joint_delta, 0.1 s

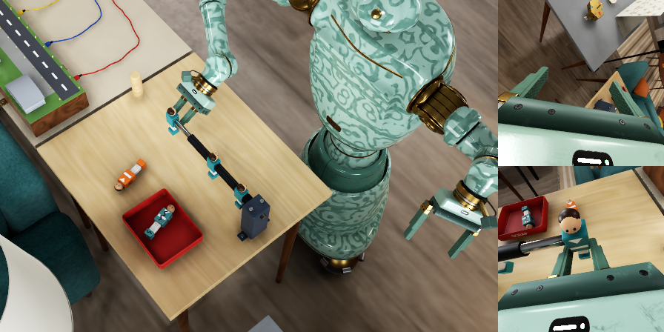R joints 53 69 -73 128 26 -69 -81, 515 -295 106, 82 0 -58, 0 -100 0, 31. L joints -19 79 76 127 133 -127 -66, 370 467 397, 63 8 -77, 56 -74 38, 110. Torso joints 304. Base. Camera 1071 581 1688, -35 -35 -87, -76 64 5

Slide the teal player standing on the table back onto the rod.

R500495501503502491503490 L500500501501501499500500 B500500500
